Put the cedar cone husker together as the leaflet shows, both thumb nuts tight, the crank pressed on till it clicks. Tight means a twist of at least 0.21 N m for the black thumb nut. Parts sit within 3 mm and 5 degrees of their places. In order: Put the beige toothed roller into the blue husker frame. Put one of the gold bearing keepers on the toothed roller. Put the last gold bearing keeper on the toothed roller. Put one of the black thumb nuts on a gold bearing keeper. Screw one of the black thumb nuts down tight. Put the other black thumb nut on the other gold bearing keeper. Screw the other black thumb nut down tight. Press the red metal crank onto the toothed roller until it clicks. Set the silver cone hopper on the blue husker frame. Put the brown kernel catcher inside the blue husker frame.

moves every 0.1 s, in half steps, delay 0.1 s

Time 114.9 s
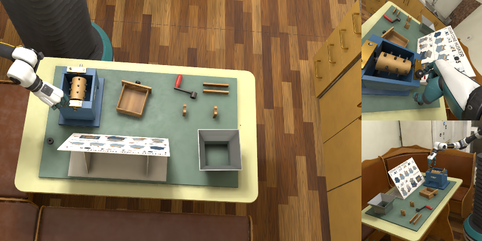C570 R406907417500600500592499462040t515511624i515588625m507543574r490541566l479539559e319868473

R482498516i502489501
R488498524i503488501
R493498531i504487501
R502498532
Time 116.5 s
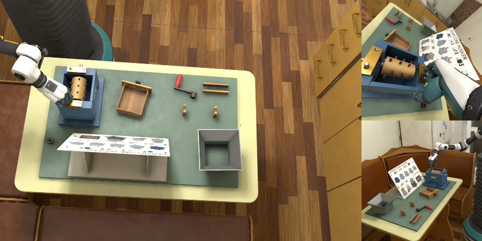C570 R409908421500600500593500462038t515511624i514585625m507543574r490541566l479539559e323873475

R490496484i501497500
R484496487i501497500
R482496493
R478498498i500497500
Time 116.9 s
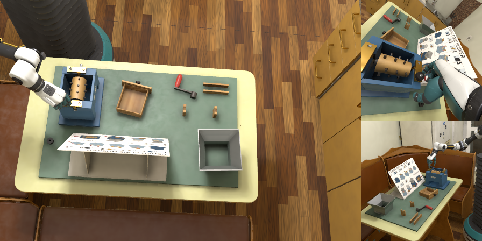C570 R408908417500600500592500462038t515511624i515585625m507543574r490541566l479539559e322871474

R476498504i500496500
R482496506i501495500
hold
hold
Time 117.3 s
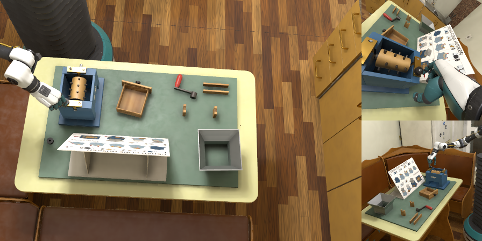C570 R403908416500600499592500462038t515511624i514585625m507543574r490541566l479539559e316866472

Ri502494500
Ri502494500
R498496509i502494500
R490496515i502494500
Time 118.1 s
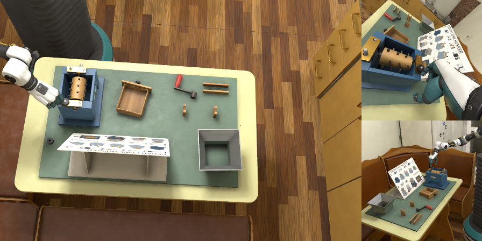C570 R401907419500600499592500461034t515511624i515577625m507543574r490541566l479539559e310859471

R513498529i502503501
R518498522i500504500
R523498516i499504500
R528498510i498503500
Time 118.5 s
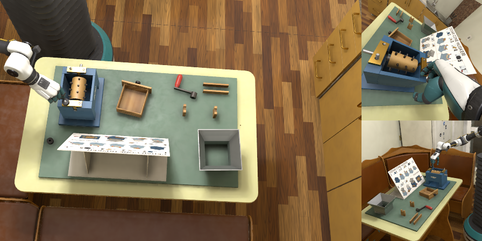C570 R403907424500600499592500462035t515511624i517579626m507543574r490541566l479539559e310862473

R529498503
R528498497
R526496490
R522496482
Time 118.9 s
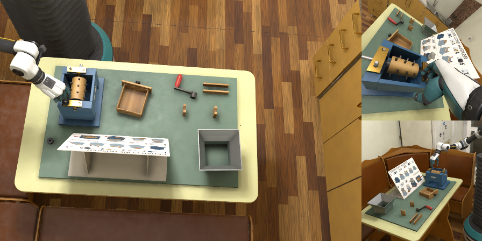C570 R408908425500600500592500462036t515511624i515582626m507543574r490541566l479539559e318871475

R516496474
R507498472
R505498475
R509498482
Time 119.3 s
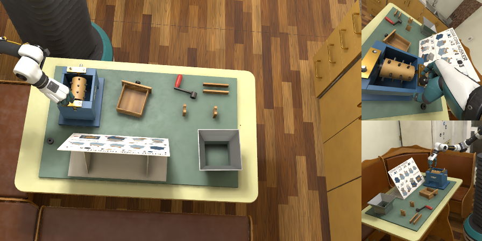C570 R411908420500600500592500462036t515511624i515582626m507543574r490541566l479539559e326875476

R515498491
R514498499
R508498499
hold
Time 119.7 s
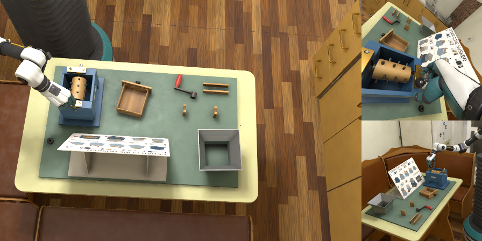C570 R413908417500600500592500462036t515511624i515582626m507543574r490541566l479539559e331876476

Ri500502499
R500498503
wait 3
Rt500505501i500494501
hold
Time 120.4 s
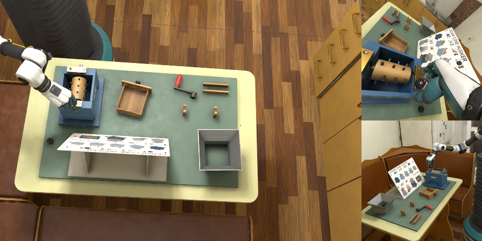C570 R414908417500600500592500462037t515511624i515583625m507543574r490541566l479539559e331877476

Rt500505500
Rt500503500i500495500
Rt500503500i500494500
Rt500504500i500494500
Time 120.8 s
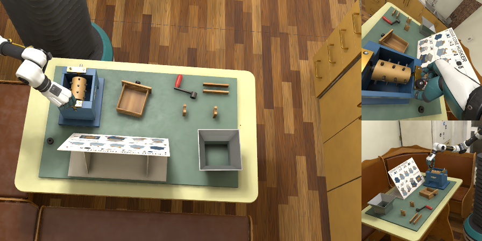C570 R414908417500600500592499462029t515517625i515578626m507543574r490541566l479539559e331877476

Rt500504500i500494500
Rt500505500i500493500
Rt500505500i500493500
Rt500505500i500493500
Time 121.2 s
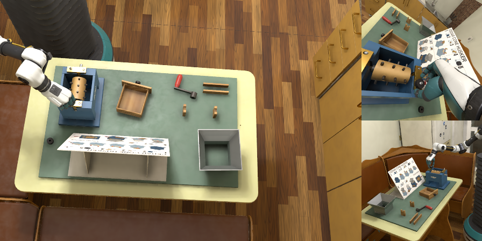C570 R414907417501600500592499462021t515521625i514572626m507543574r490541566l479539559e331877476

Rt500506500i501492500
Rt500506499i501492499
Rt500500499i501491499
Rt500507498i501491498
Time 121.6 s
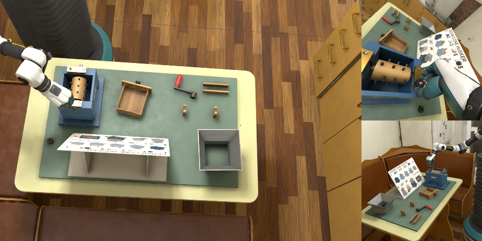C570 R414907417501600499592499462013t515526625i515565626m507543574r490541566l479539559e331877476

Rt502524493i504476491m500500498r500500498l500500498
Rt504539484i507464481m500500497r500500497
R499500502502506501500t506544479i509460477m500500497l500500497
R499498502502516501500m500500497r500500497
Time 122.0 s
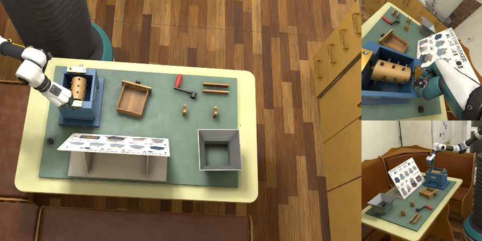C570 R414908417501600500592499462010t515528624i515562625m507543572r490541564l479539558e331877476

R497498503499526502500m500500497r500500497l501501498
R500498503499532502500m500500497l501501498
R500498503500534500500m500500497r500500497l500501498
R499498502500532500500
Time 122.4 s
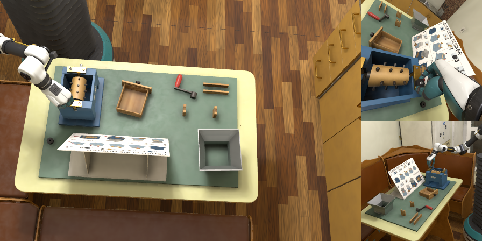C570 R414907417500600500584500446009t513528624i515562625m507544568r491541561l479540555e332879478

R499498502500532500500m500500497r499501497l500500498
R500498503499532502500
R500498503499534502500t508541480i509460477m500500497r500501498l500501498
R500498503502532501500
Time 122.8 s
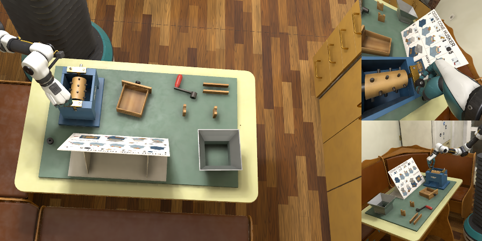C570 R414908417500600500570499428009t513529624i515563625m507544565r490541557l479541553e336883481

R500498503502532501500
R499498504500532500500m500501499r499501499
R499498504499534502500
R499498504499532502500
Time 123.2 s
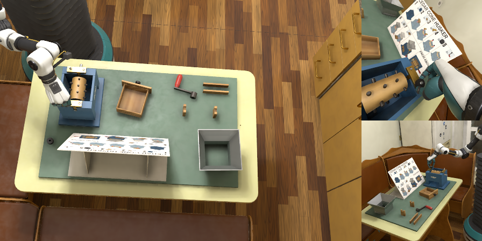C570 R414908417501600500551499414010t513529624i515563625m507544563r490542556l478542551e342887485

R499498504500532503500
R499496504502532501500
R499496504500532500500
R499496504500532500500
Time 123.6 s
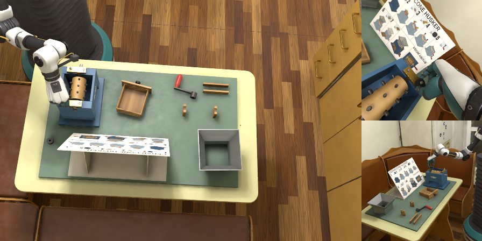C570 R414908417500600500531500405010t513529624i515563626m507545563r490542556l478542551e349890489

R499496504500532500500
R500496503500532500500
R502496504500532500500
R501496506502532501500t509540480r500501500l500500499
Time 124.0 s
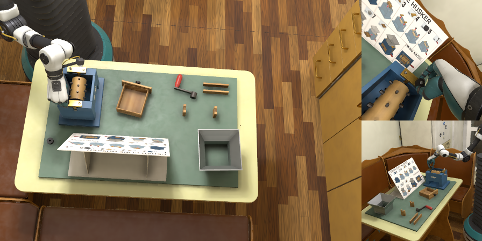C570 R414908417501600500509500400009t513529624i515564626m507545563r490542556l478542551e356891492

R501496506502534501500
R501496506500532500500
R502496504500532500500
R502496504500532500500
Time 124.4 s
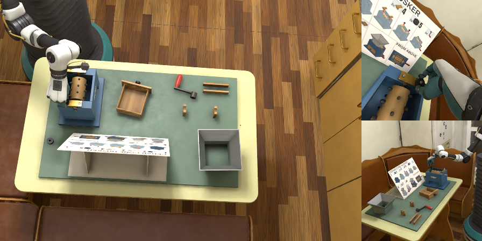C570 R414908417500600500486500401009t515530624i515564626m507545563r490543556l478542551e363891494

R502496504500532500500
R502496504500532500500
R502496504500532500500
R502496504500532500500
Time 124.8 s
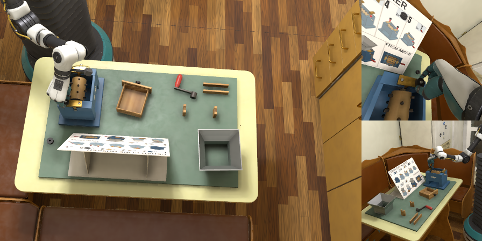C570 R414908417500600499461499408009t515530624i515564626m507545563r490543556l478542551e371889494

R502496504500532500500
R502496504501532498500
R502496504501532498500
R503496505503532500500
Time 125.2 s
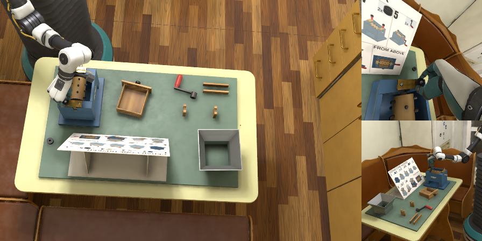C570 R413908417500600499444499417009t515530624i515564626m507545563r490543556l478542551e375887494

R503496505502534501500
R503496505500534500500t508538481i510457476
R502496504501532498500
R502496504501532498500i509458477
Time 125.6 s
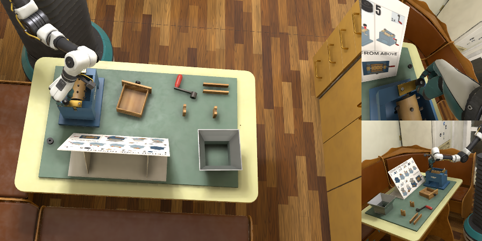C570 R414908417499600499427499432009t513531624i515564626m507545563r490543556l478542551e381883492

R501496506501526498500
R501496506500516500500
R501496506501506498500
hold
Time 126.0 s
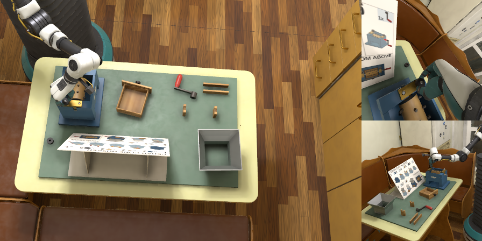C570 R414908417499600499418499443009t512531623i516564626m507545563r490543556l478542551e384880491

hold
hold
R500496503500500500500t512538481
hold
hold
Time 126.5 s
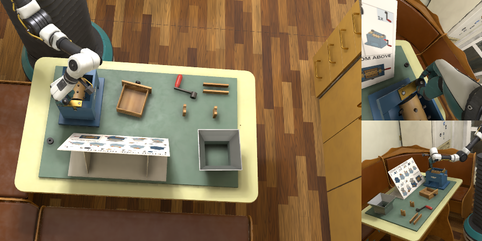C570 R414908417499600499418499443009t512530623i516564626m507545563r490543556l478542551e384880491

Rt513538481i509458476
R500496503500500500500
hold
hold
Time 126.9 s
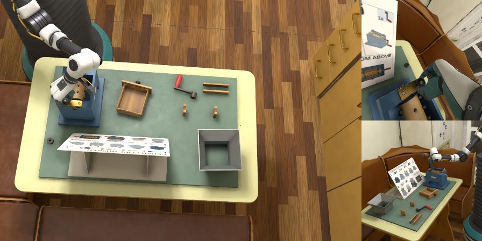C570 R414908417499600499418498443009t513530624i515564625m507545563r490543556l478542551e384880491

hold
Rt512535484i508462480
Rt506517495i503481494
Rt500499500i500501500
Rt500498500i500503500
Rt501496500i500504500
Rt502490500i500509500m500499504r500499502l500499501
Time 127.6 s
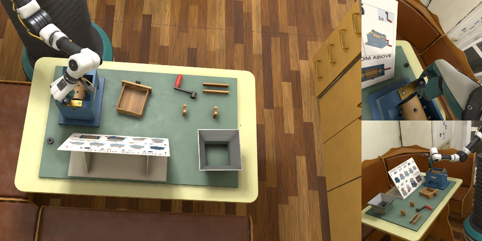C570 R414908417499600499418499443013t512528624i515567626m507545563r490543556l478542551e384880491

Ri500509499m500499506r500500504l501498505
Rt502494500i500504499m499500507r500499504l501499504
Rt501499501m499500506r501497504l500500504
R497496503501490498500i500498500m500500505r500497504l500499504
